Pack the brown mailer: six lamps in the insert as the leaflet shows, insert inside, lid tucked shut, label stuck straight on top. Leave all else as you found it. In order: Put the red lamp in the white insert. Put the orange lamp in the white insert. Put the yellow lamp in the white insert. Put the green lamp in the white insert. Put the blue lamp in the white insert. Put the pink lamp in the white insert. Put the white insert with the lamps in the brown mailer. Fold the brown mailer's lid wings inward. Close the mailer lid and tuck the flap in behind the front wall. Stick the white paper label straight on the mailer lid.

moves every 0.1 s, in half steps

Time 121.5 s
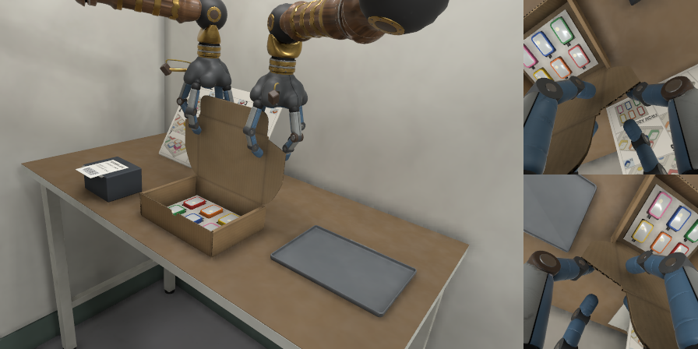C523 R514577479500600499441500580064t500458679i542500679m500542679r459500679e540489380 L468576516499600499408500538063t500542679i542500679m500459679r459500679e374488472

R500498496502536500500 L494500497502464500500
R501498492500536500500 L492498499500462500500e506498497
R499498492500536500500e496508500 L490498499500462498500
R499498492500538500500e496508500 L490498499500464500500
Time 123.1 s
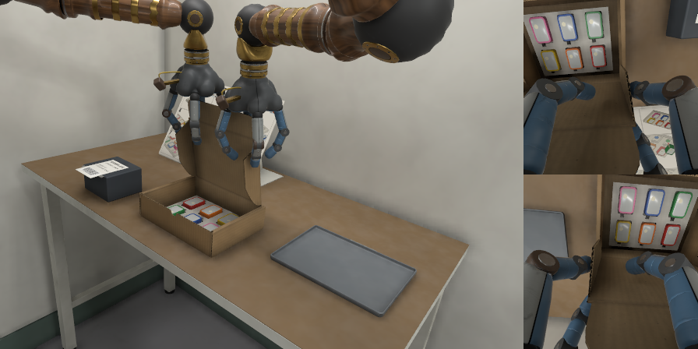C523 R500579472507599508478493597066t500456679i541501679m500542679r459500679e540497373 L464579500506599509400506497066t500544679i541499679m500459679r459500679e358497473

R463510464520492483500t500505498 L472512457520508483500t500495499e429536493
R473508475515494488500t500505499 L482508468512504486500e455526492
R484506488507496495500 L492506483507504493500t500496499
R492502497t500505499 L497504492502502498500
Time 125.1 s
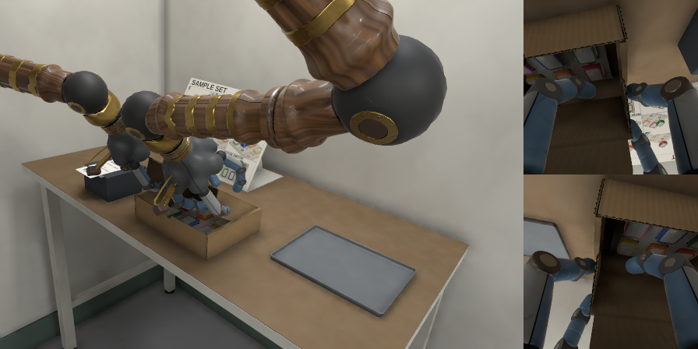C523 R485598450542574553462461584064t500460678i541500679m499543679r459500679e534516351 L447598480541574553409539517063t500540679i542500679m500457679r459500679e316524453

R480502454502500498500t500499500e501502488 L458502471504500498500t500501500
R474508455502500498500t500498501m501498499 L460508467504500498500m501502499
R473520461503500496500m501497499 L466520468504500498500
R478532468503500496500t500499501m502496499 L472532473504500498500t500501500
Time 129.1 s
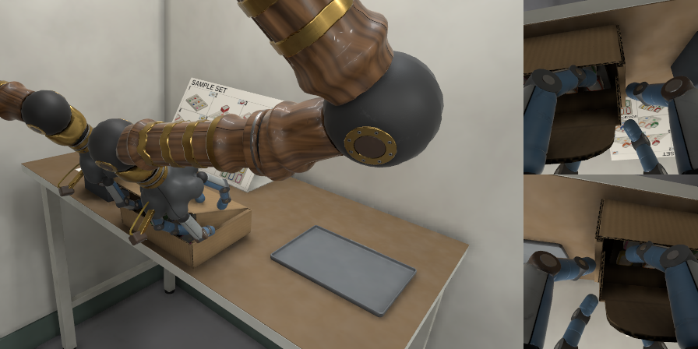C523 R478603439542570558462455581064t500458679i552489681m500542679r459500679e531520346 L437603471546570554412545518064t500542679i552513681m500459679r459500679e305527446

R506514503i516493500m501501500 L501514510i514506500
R509508507i514494500 L501510512i512505501
R511506509i512496500 L504508514i509503501
R511506511i509497501m500499500 L508508515i507503501
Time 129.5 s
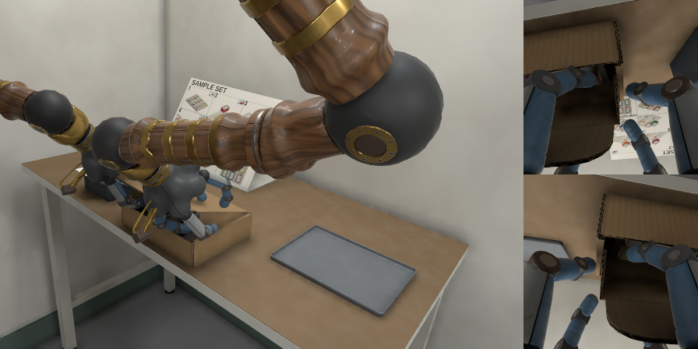C523 R479602441543569558461456581065t500458679i553490681m500542679r459500679e532519347 L438602472546569556412544518064t500542679i553511681m500459679r459500679e306528446

R509508511i506498501 L508508515510500501500i504502501
R509508509i503500501 L506510515i502500500
R507508505i500501500 L505510511i499499500
R502504502i497502499 L502504502i497498500
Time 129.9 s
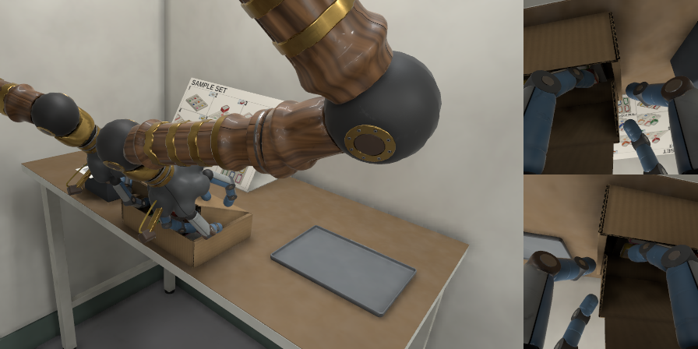C523 R481603443544568558460457581064t500458679i554491681m500542679r459500679e531520348 L440603476546568557412543519064t500542679i553510681m500458679r459500679e308528446

Ri494503499 Li495496499
Ri492505499 Li492492499
Ri491507498m500500499 Li492492498
Ri493506498 Li494494499
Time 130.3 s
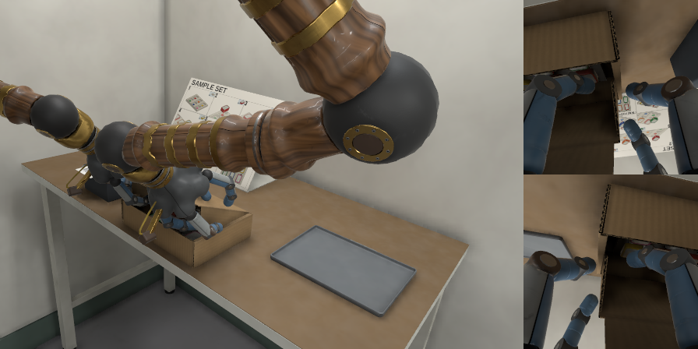C523 R481603443545567559459457581064t500458679i547496680m500542679r459500679e531520348 L440603475546567558412543520065t500542679i546502680m500458679r459500679e308528446

Ri495504499 Li496498499
R502504500 L502504500
hold
Rm500500501
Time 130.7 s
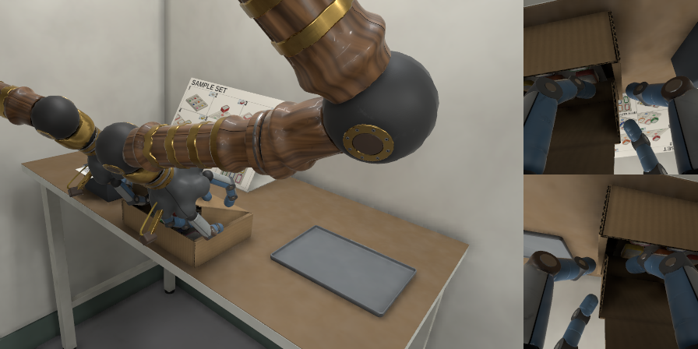C523 R482603443545567559459457581065t500458679i542500679m500542679r459500679e531520348 L440603475546567558412543520065t500542679i542500679m499458679r459500679e308528446

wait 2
Rm501499500 L500498500
L502494498
L500488496
L497484490498500502500
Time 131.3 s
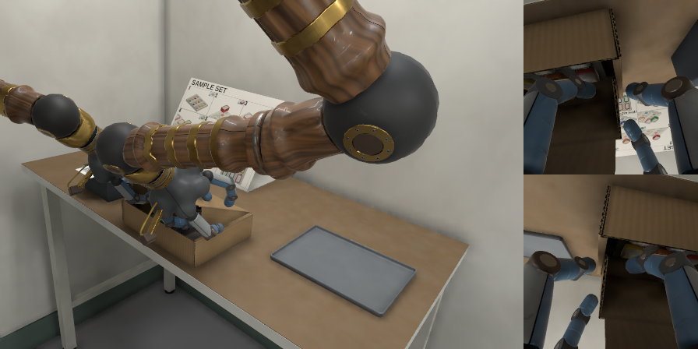C523 R482603443545567559459457581065t500458679i542500679m500542679r459500679e531520348 L440602475546567558412543520065t500542679i542500679m500458679r459500679e308528446

L488480481496500502500
L478478472495500505500
L474478469493500507500
Rm501498499 L474478469493500507500
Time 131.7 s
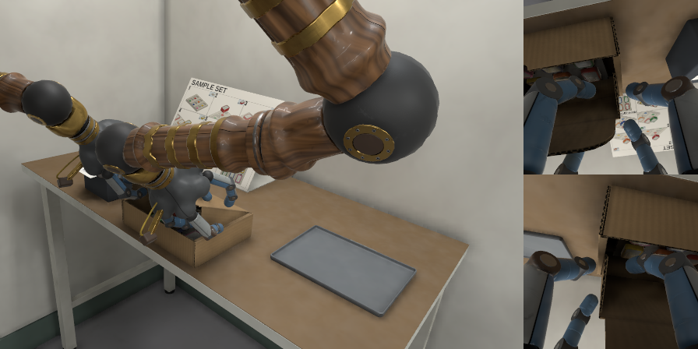C523 R482603443545567559459457581065t500458679i542500679m500542679r459500679e531520348 L437597470544571555410540519065t500542679i542500679m500458679r459500679e305526447

L476484471493498505500
L481494474493498505500
L485506480495500505500
Rm502498500 L488518485
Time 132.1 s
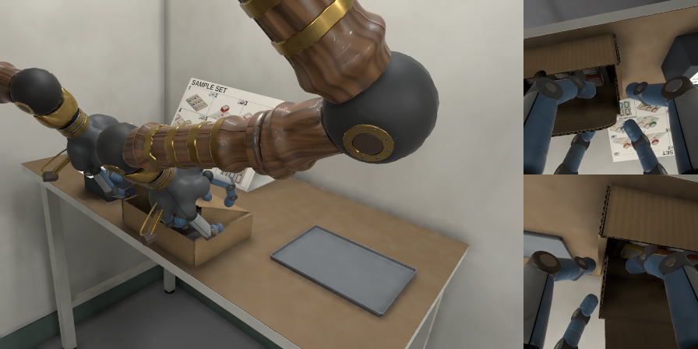C523 R482603443545567559459457581064t500458679i542500679m500542679r459500679e531520348 L432596464541575552409538516065t500542679i542500679m500458679r459500679e303525447

R498500496 L491520491498500502500
R495496493498500500500m501500500 L493518493496500502500
R490488485494500503500m499501500 L495512495
R485482478493500505500 Lm502502499
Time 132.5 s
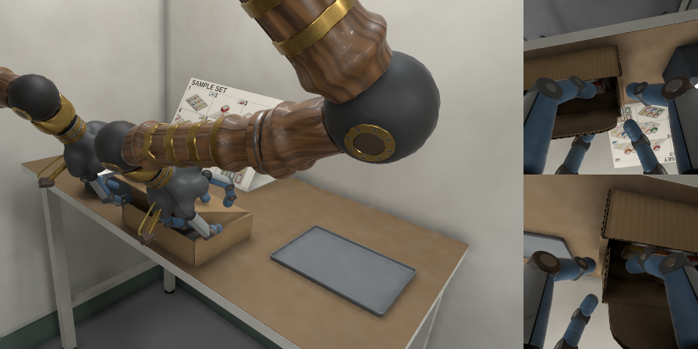C523 R481603441545569557459458581063t500458679i542500679m501541679r459500679e531519348 L431599463540576551409537516066t500542679i542500679m498457679r459500679e302526446

R485480476491500507500 Lm503502499
R485480474491500507500 Lm504502499
R485480476491500507500 Lm504503499
R483482476491502507500
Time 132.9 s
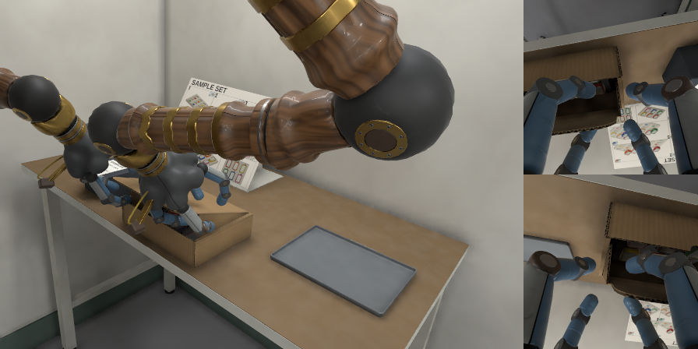C523 R478598436541575553461462584064t500458679i542500679m500541679r459500679e533517346 L431600463540577550409537516065t500542679i542500679m499457679r459500679e303526446

R483484476493502507500
R485488476495500505500
R488502481496500502500
R488514485
